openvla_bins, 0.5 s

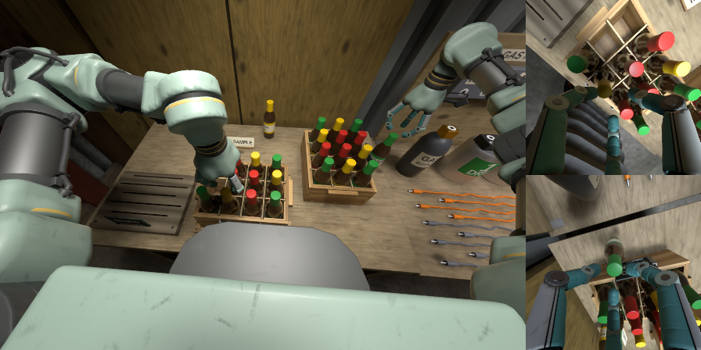R 474 -163 604, 0 57 82, -76 54 -37, 42, tips 0 -29 146, 25 14 147, -25 15 147. L -93 13 454, 1 46 89, 27 -86 44, 49, tips 0 32 146, 29 -17 147, -28 -16 146. Base. Camera 628, 0 -57 -82

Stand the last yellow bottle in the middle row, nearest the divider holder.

128 128 128 128 128 128 76 128 128 128 128 128 128 128 128 128 153 49 172 151 116 71 89 128 128 128 128 128 128 128 128 128 128 128 128
